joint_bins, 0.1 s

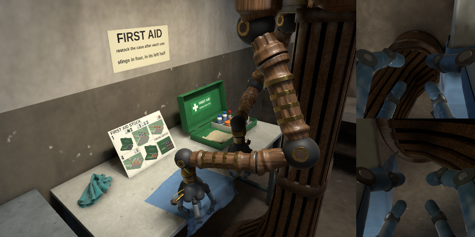R joints 39 34 -138 109 30 -74 -32, 164 72 872, -16 12 -98, -65 73 20, 55, tips 0 -37 179, 37 0 179, 0 38 179, -38 0 179. L joints -23 -37 37 112 24 -92 -157, 205 434 872, -18 -8 -98, 80 57 -19, 55, tips 0 37 179, 38 0 179, 0 -37 179, -38 0 178. Torso joints 649. Base. Camera -231 1122 1678, 56 -73 -40, -81 -59 -5

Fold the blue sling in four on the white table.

128 129 129 133 129 123 129 72 128 128 128 128 128 128 128 128 128 128 128 128 121 123 130 134 133 126 134 72 128 128 128 128 128 128 128 128 128 128 128 128 127 128 128 128
